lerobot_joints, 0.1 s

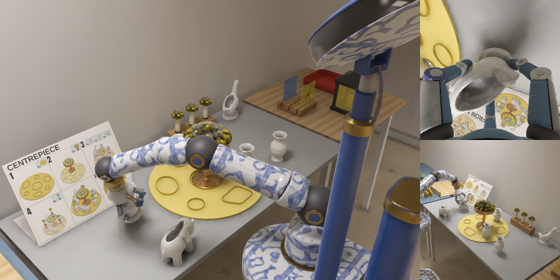R joints -24 66 1 52 -28 65 -25, 671 165 92, 16 -37 -91, 48 84 -26, 68, tips 0 -44 146, 37 20 146, -34 21 146. Torso joints 580. Base. Camera -331 894 1130, 55 -64 -53, -75 -66 1
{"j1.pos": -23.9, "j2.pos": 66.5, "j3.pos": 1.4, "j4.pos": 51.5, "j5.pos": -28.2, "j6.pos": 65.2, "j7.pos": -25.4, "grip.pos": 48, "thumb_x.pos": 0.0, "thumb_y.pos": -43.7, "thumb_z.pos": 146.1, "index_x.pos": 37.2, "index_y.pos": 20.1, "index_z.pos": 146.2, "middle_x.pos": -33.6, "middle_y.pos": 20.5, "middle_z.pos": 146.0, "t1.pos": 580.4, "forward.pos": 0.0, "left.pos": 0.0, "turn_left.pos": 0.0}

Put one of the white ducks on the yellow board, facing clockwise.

{"j1.pos": -24.0, "j2.pos": 66.1, "j3.pos": 1.3, "j4.pos": 51.7, "j5.pos": -28.3, "j6.pos": 65.4, "j7.pos": -25.3, "grip.pos": 37, "thumb_x.pos": 0.0, "thumb_y.pos": -35.4, "thumb_z.pos": 144.9, "index_x.pos": 23.9, "index_y.pos": 15.7, "index_z.pos": 143.8, "middle_x.pos": -21.0, "middle_y.pos": 11.7, "middle_z.pos": 142.5, "t1.pos": 580.5, "forward.pos": -0.1, "left.pos": 0.2, "turn_left.pos": 0.0}
